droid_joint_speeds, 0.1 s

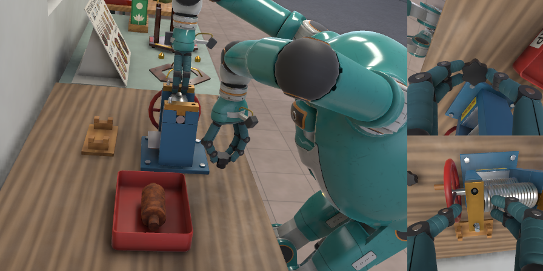R joints 133 58 -80 103 112 -87 -15, 476 -62 176, 0 8 -100, 0 100 8, 43, tips 0 -29 145, 12 31 146, -12 31 146. L joints 136 70 -96 133 -76 74 115, 375 131 85, 0 0 -100, 88 47 0, 30, tips 0 23 144, 12 -24 146, -12 -24 146. Torso joints 353. Base. Camera 580 1059 590, -15 -89 -44, -99 10 12

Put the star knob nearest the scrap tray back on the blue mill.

[0.04, 0.00, 0.03, -0.04, 0.04, -0.06, -0.01, 0.68, 0.000, 0.000, 0.000, 0.000, 0.000, 0.000, 0.000, 0.000, 0.000, 0.15, 0.06, 0.09, -0.08, 0.24, 0.13, 0.23, 0.88, 0.000, 0.000, 0.000, 0.000, 0.000, 0.000, 0.000, 0.000, 0.000, 0.000, 0.000, 0.000, 0.00]
